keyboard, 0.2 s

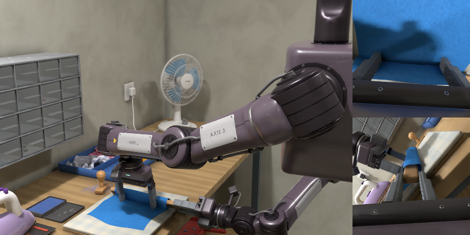R 5 551 1122, -88 -1 47, 29 77 57, 27. L -125 551 1161, 9 98 17, -88 0 47, 104. Base. Camera 1405, 0 24 97, 100 1 0

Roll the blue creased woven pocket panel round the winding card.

R> a1 s1 i3 l2 x6 L> a1 s1
